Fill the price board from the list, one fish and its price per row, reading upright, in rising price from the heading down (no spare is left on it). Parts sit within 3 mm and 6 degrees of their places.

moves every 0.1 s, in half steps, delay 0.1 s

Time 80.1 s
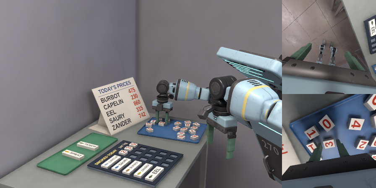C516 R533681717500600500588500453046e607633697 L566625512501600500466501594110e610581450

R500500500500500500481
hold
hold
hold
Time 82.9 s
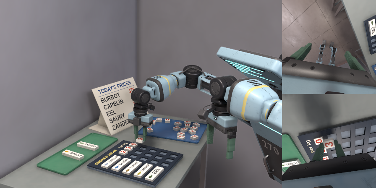C516 R499670628500600500588500452033e561598666 L566625512501600499466501594110e610581450

R472516426
R480516445
R486512466
R492508481
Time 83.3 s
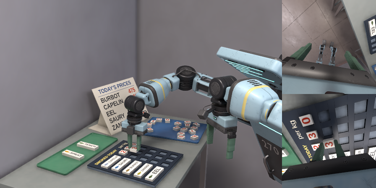C516 R494673613500600500588500452033e554598655 L566625512501600499466501594110e610581450

R497504492
hold
hold
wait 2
R500508502500502500500
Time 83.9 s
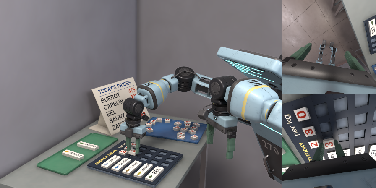C516 R493674612500600500588500452033e554598654 L566625512501600500466501594110e610581450

R500516502
R500518500
R500514500
R500510500
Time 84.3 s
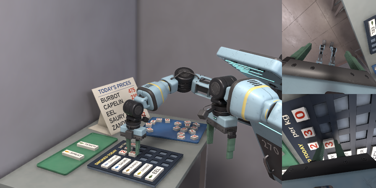C516 R493677612500600500588500452033e553599654 L566625512501600500466501594110e610581450

R500508500
R500506500
hold
hold
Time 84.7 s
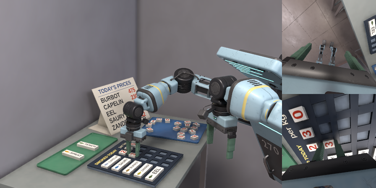C516 R493678612500600500588500452033e553599654 L567625512501600500466501594110e610581450

R500500500500500500510
R500500500500500500507
hold
hold
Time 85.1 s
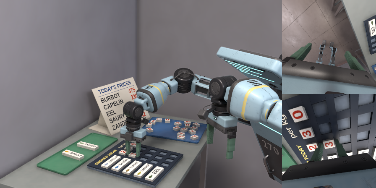C516 R493678612500600500588500452040e553599654 L566625512501600500466501594110e610581450

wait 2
R500486500
R502472502
R504464517
R510464537
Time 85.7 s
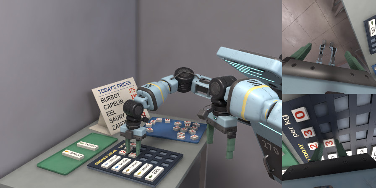C516 R493675613500600500588500452040e554597655 L566625512501600500466501594110e610581450

R515472564500496498500
R520482587500494498500
R524490605500494500500
R529494618502494500500
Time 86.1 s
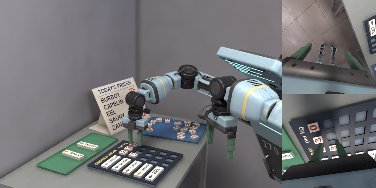C516 R497669628500600500589500454040e563598668 L566625512501600500466501594110e610581450

R530498620502494500500
R528500620500494500500
R528500622500494500500e560542559
R528498622500494500500
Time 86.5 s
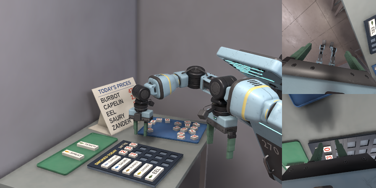C516 R504669654500600500591500458040e576605683 L567625512501600500466501594110e610581450

R530498620502494498500
R530500620502492498500
R528500620502492500500
R528500620500494500500
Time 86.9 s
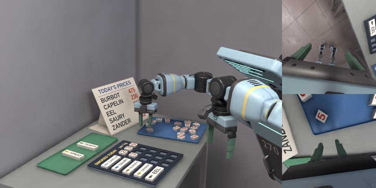C516 R510669681500600500593500464040e587613691 L567625512501600500466501594110e610581450

R528504620500494500500
R528508620502494500500
R526512610502494500500
R523516597502496500500
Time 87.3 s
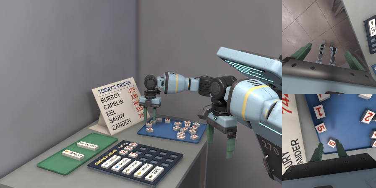C516 R517670706500600499595500468040e592618693 L567625512501600500466501594110e610581450

R517518578502496500500
R511518560
R506514537502498500500
R504508521
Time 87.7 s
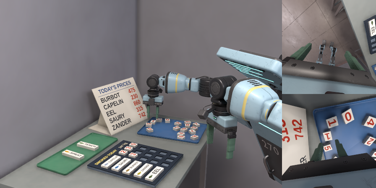C516 R521674722500600499596500471040e591618693 L566625512501600500466501594110e610581450

R501504510
hold
hold
hold
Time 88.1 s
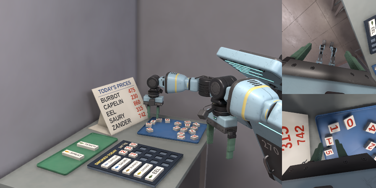C516 R521675724500600500596500471040e591617693 L566625512501600500466501594110e610581450

hold
R500512498
R500524496
R500528498
R500522500
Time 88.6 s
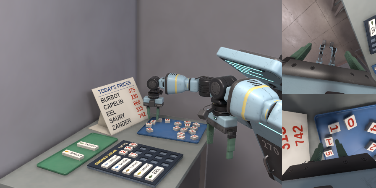C516 R521678723500600500596500471040e591618693 L566625512501600500466501594110e610581450

R502516500
R500508500
hold
R500500500
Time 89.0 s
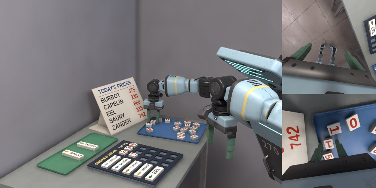C516 R521681724500600500596500471040e591618693 L567625512501600500466501594110e610581450

R500500500500500500481
hold
hold
hold
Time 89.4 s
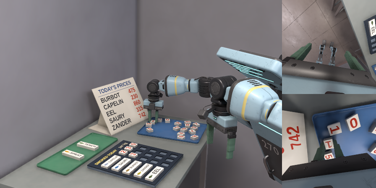C516 R521681724500600500596500471027e591618693 L566625512501600500466501594110e610581450

hold
hold
R500482500
R500464496
R496454481500508500500
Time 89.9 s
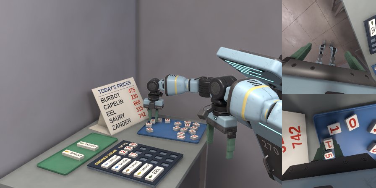C516 R521677723500600500596500471027e591618693 L566625512501600500466501594110e610581450

R492456463500518500500
R487464436500532500500
R482478413500544498500
R478488393498554498500
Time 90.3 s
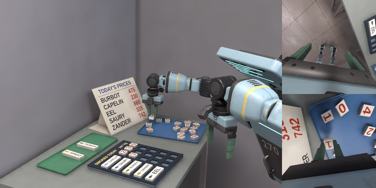C516 R518670710500600501587500450027e593619693 L567625512501600499466501594110e610581450

R476494380498560500500
R474498376498562500500
R472500374498564500500
R474502374498564500500e462466481
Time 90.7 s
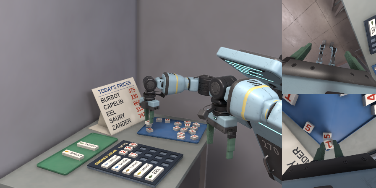C516 R512669684501600501555500417027e588614691 L567625512501600499466501594110e610581450

R474502374498564502500e457468475
R474502374498564502500e450462466
R472500374498562500500e445458457
R472504374498562500500
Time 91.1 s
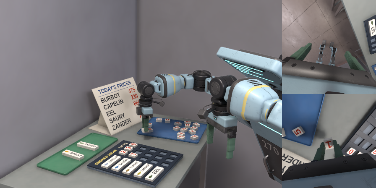C516 R507669657500600501511500401027e577606684 L567625512501600499466501594110e610581450

R472508376498562500500
R477514387498558500500
R479516399498552502500
R481516419500542502500
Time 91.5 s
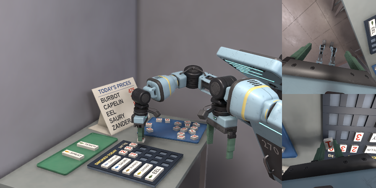C516 R502671635501600500473500404027e567600674 L566625512501600499466501594110e610581450

R485516438500532500500
R492512461498520500500
R496508479498510502500
R499504492500504500500
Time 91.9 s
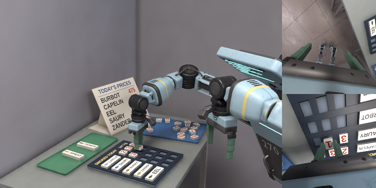C516 R499674623500600500453500412027e560597664 L566625512501600499466501594110e610581450

R498500498500502500500
hold
hold
hold
R500508500
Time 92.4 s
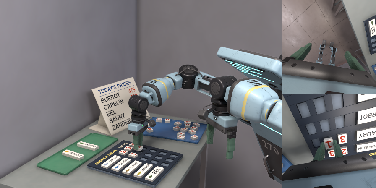C516 R499674622500600500452500412027e560597664 L566625512501600500466501594110e610581450

R500516500
R500518500500502500500
R500514500
R500512500
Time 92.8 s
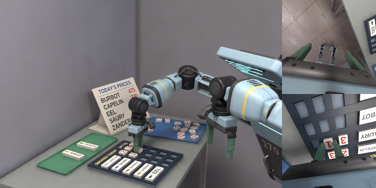C516 R499677622500600500451500413027e559598663 L566625512501600500466501594110e610581450

R500510500
hold
R500502500
hold
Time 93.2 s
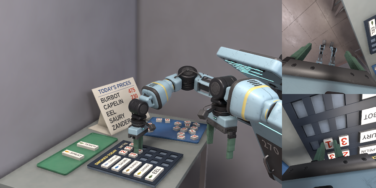C516 R499678622500600500451500413027e559599663 L566625512501600500466501594110e610581450

hold
R500500500500500500510
R500500500500500500507
hold
hold
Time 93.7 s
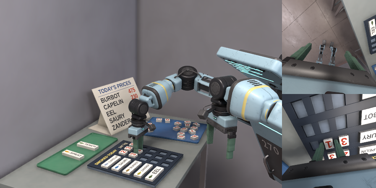C516 R499679622500600500451500413034e559599663 L566625512501600500466501594110e610581450

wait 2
R500486500
R500470504500498500512
R504464517500494500500
R508466535500486500500
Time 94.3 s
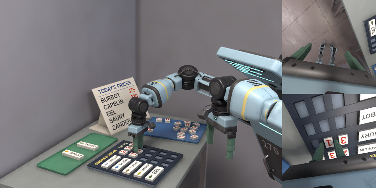C516 R499674623500600500452500412042e561597665 L566625512501600500466501594110e610581450

R513472562500476500500
R518482587502468500500
R522490605502462500500
R525494616500458500500
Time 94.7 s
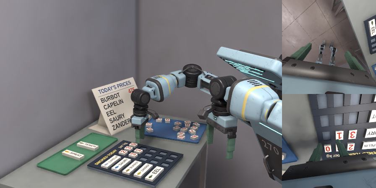C516 R502669638500600500471500404046e570600676 L566625512501600500466501594110e610581450

R526498620500456498500e560544559
R526500620502454498500
R526504620502454500500
R527506618502456500500
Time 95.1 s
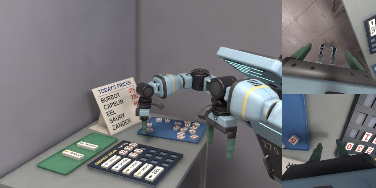C516 R508669664500600500504500400046e583609688 L566625512501600500466501594110e610581450

R523512611502460500500
R521518597502464500500
R515520576502470500500
R511520558502476500500
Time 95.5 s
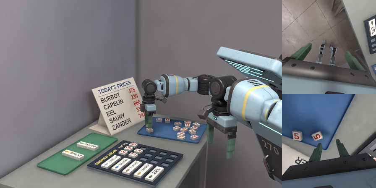C516 R513672685500600500530500405046e589616692 L567625512501600500466501594110e610581450

R508514537500486500500
R506510521500494500500
R501504508502496500500
hold
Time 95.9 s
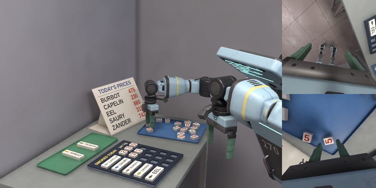C516 R515675694500600500541500409046e592619693 L566625512501600500466501594110e610581450

hold
hold
hold
R498512500
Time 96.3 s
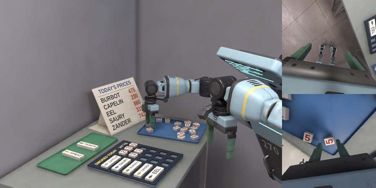C516 R515675694500600500542501409046e592618693 L566625512501600500466501594110e610581450

R498522498
R498524498
R498520498
R498516500
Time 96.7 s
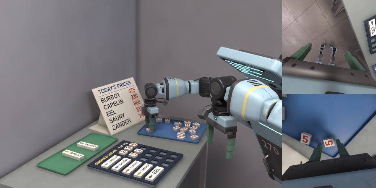C516 R515680693500600501542501409046e591618693 L566625512501600499466501594110e610581450

R500510500
hold
hold
R500500500500498500481
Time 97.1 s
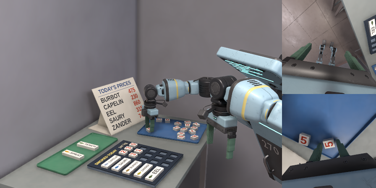C516 R515681693500600501542501409046e591618693 L566625512501600500466501594110e610581450

hold
hold
hold
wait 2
R500482500
